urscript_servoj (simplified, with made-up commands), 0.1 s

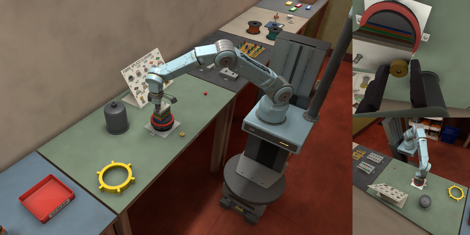R joints 39 48 -15 72 -8 72 -12, 489 -456 148, 0 0 -100, 89 46 0, 35. Torso joints 518. Camera 1303 264 1040, -61 -45 -66, -60 80 0
servoj([0.6788, 0.8411, -0.2558, 1.2568, -0.1369, 1.2593, -0.2160])
rq_move(131)
set_torso([0.518])

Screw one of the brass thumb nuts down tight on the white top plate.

servoj([0.7399, 0.8112, -0.1331, 1.2982, -0.2278, 1.2201, -0.6026])
